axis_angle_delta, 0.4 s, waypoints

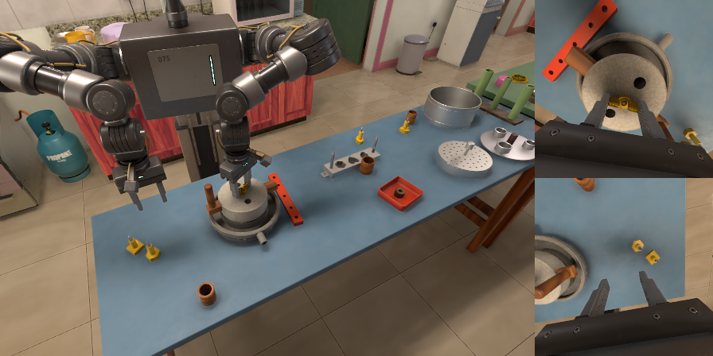R 503 -158 191, 0 0 -100, 20 -98 0, 53. L 462 88 130, 0 0 -100, 64 -76 0, 49. Base. Camera 1101 12 762, -71 17 -68, 26 97 -2

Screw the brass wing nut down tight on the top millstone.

right position: 0.0 0.0 0.0
left position: 0.0 0.0 0.0; rotation: 0.00 0.00 -1.00 8.4; gripper: 4.3
base: 0.0 0.0 0.0
